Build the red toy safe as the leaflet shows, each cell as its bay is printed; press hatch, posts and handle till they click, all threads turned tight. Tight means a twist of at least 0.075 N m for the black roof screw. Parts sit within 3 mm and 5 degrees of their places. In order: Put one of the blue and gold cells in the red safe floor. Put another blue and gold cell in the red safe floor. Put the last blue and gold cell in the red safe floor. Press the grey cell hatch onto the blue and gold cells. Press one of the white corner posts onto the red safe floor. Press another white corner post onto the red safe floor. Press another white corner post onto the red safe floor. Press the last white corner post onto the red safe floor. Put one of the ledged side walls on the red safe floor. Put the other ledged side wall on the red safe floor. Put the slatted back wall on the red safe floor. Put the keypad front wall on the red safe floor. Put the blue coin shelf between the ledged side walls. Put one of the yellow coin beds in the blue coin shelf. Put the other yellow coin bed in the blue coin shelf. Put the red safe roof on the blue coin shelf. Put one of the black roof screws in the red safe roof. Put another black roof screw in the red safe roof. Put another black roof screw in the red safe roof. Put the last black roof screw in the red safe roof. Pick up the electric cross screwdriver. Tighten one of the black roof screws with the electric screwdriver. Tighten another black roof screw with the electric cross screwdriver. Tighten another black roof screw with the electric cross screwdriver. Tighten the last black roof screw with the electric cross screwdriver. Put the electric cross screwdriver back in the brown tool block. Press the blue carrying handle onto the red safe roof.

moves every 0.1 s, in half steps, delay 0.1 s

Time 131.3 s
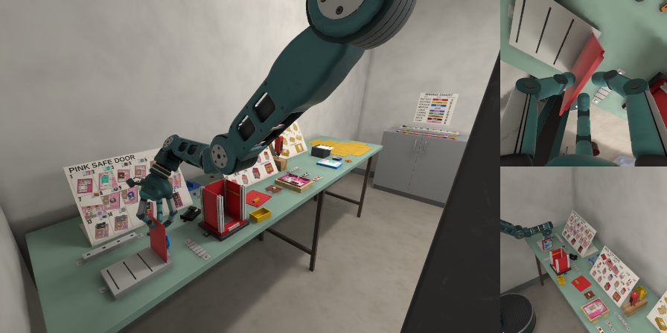C520 R426605404495600495569507572025t500479652i518510652m482511652e488537375

R498510500t500504500i496498500m504497500
Rt500504500i496498500m504498500
Rt500504500i496497500m504497500
Rt500502500i496497500m505497500
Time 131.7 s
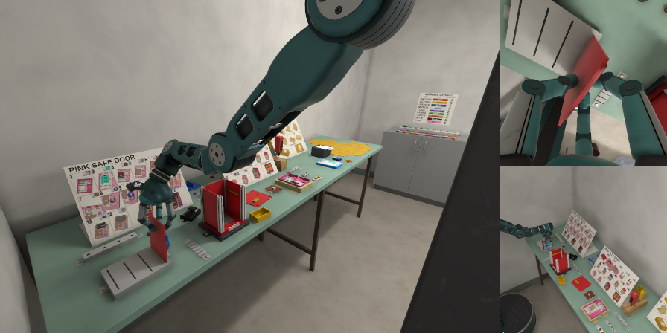C520 R425607404495600495569507572016t500483652i514508653m486508653e487536375

Rt500499500i495497500
Ri499500500m505497500
Rm505497500
Rm505497499
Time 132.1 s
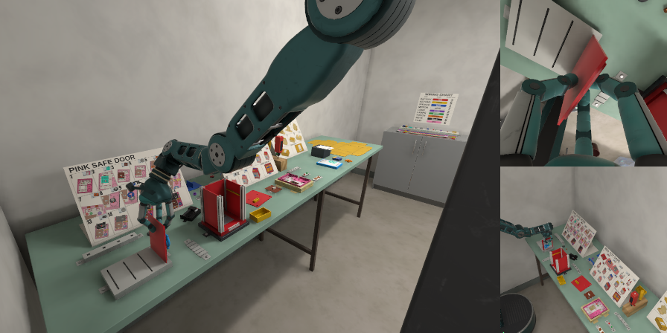C520 R425607404495600495569507572011t500482653i511506653m490506653e487536375

Rt500502499i498499499m502499498
Rt500507497i492495496m508496495
Rt500511495i486492492m513493491
Rt500514493i484491490m517490489
R500490500i487492492m515491490
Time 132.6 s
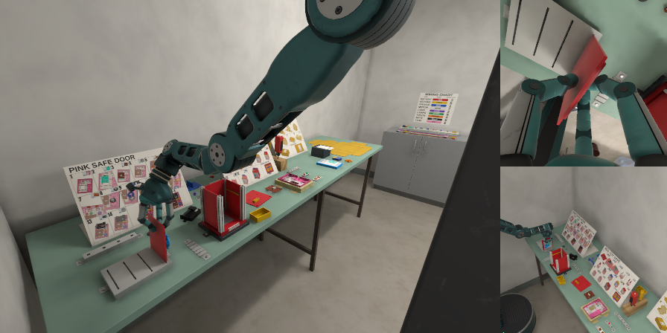C520 R425607404495600495569507572007t500483652i508505651m493504652e487536375

R502478500i488493492
R503462503i487493492
R509448506500504500500t500513494
R521436513500516500500
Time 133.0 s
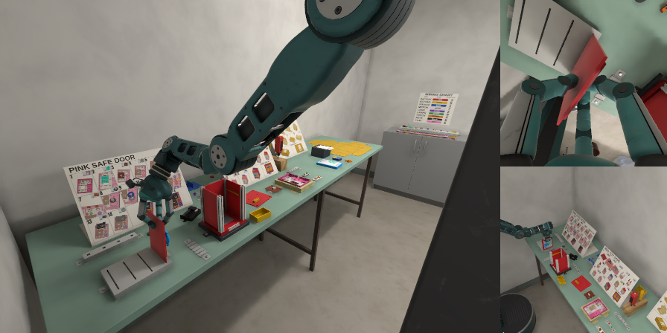C520 R425603404495600495569507572004t500483652i506504651m494503651e488537375

R536428519499530498500
R556418530499544496500
R571408540499558496500
R578406544499564496500
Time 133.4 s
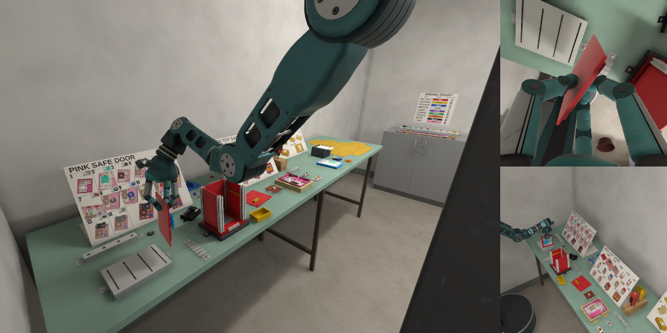C520 R433588409495600496582506557004t500483652i506504651m494503651e494542373

R582406545499568496500
R583408547499570496500
R585412550501572496500
R591428555501574496500
